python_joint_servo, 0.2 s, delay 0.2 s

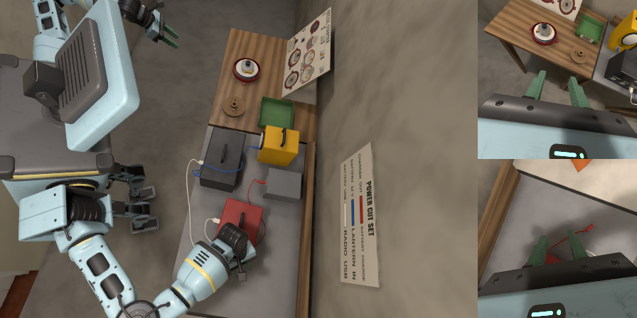R joints 134 69 -121 104 -114 89 116, 484 -522 956, 10 -50 -86, -98 -19 -1, 40. L joints 81 104 -49 132 -96 50 26, 438 418 1089, 70 -14 -70, -20 -98 0, 45. Torso joints 434. Base. Camera 378 -464 1912, 20 34 -92, 96 -27 11
right.servo_j([2.336, 1.211, -2.110, 1.819, -1.998, 1.551, 2.016])
right.gripper.move(0.040)
left.servo_j([1.416, 1.821, -0.848, 2.309, -1.674, 0.868, 0.454])
left.gripper.move(0.045)
torso.move(0.434)
base.move(0.000, 0.000, 0.000)

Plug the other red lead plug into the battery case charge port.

right.servo_j([2.259, 1.190, -2.097, 1.756, -1.936, 1.618, 2.279])
